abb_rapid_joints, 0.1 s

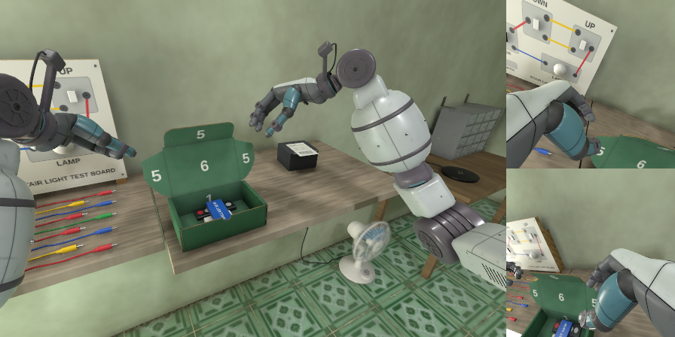R joints 97 29 -20 100 63 -88 53, 845 -111 1055, 0 67 -74, 100 3 2, 49, tips 22 23 153, 30 93 155, 5 92 154. L joints 92 32 -13 99 53 -89 71, 889 226 1029, 21 -75 -63, -91 -38 15, 34, tips 21 -31 153, 30 -85 155, 6 -85 154. Torso joints 242. Base. Camera 298 191 1250, 79 -40 -46, -44 -90 2
T_ROB_R: MoveAbsJ [97.4,28.6,-19.6,100.4,62.6,-88.2,53.0], vmax, fine, tool0;
T_ROB_R: g_MoveTo 49.2;
T_ROB_R: Set_thumb [21.6,22.9,153.4];
T_ROB_R: Set_index [29.9,92.5,154.6];
T_ROB_R: Set_middle [5.5,92.5,154.3];
T_ROB_L: MoveAbsJ [91.9,32.3,-12.8,99.3,53.1,-88.8,70.8], vmax, fine, tool0;
T_ROB_L: g_MoveTo 34.1;
T_ROB_L: Set_thumb [21.4,-30.6,153.3];
T_ROB_L: Set_index [29.8,-84.9,154.5];
T_ROB_L: Set_middle [5.7,-85.4,154.4];
Set_torso [241.8];
Set_base [0.0,0.0,0.0];

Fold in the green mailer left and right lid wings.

T_ROB_R: MoveAbsJ [94.8,29.0,-18.5,101.3,55.3,-87.6,65.8], vmax, fine, tool0;
T_ROB_R: g_MoveTo 49.0;
T_ROB_R: Set_thumb [21.7,22.8,153.4];
T_ROB_R: Set_index [30.0,92.4,154.6];
T_ROB_R: Set_middle [5.5,92.4,154.4];
T_ROB_L: g_MoveTo 34.3;
T_ROB_L: Set_thumb [21.2,-30.7,153.3];
T_ROB_L: Set_index [29.9,-85.5,155.1];
T_ROB_L: Set_middle [5.6,-84.9,154.8];
Set_base [0.1,0.0,0.0];
